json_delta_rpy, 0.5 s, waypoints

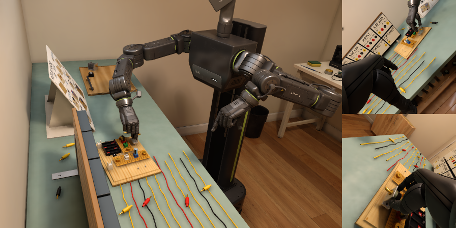R 572 70 56, 0 6 -100, 17 98 5, 8, tips 15 25 104, 15 54 105, 5 38 53, -9 36 47, -18 35 43. L 379 361 181, 0 0 -100, -91 42 0, 60, tips 13 11 103, 13 -88 104, 5 -36 62, -9 -33 56, -18 -33 51. Base. Camera 1073 869 679, -57 -66 -48, -78 62 8

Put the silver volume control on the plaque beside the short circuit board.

{"right": {"position": {"x": -0.1, "y": 0.4, "z": -7.3}, "rotation": {"roll": -0.3, "pitch": -0.1, "yaw": 0.2}, "grip": 0.00, "thumb": {"thumb_x": 2.5, "thumb_y": 21.7, "thumb_z": -8.0}, "index": {"index_x": 1.6, "index_y": -21.1, "index_z": -8.8}, "middle": {"middle_x": 0.0, "middle_y": 0.1, "middle_z": 0.0}, "ring": {"ring_x": -0.2, "ring_y": 0.2, "ring_z": 0.0}, "little": {"little_x": 0.3, "little_y": 0.0, "little_z": -0.1}}, "left": {"thumb": {"thumb_x": 0.6, "thumb_y": -0.7, "thumb_z": 0.3}, "index": {"index_x": 0.0, "index_y": -1.3, "index_z": -0.5}, "middle": {"middle_x": 0.1, "middle_y": 0.2, "middle_z": 0.5}, "ring": {"ring_x": 0.3, "ring_y": 0.0, "ring_z": 0.3}, "little": {"little_x": 0.2, "little_y": 0.0, "little_z": -0.1}}, "base": {"forward": 0.0, "left": 0.1, "turn_left": 0.0}}
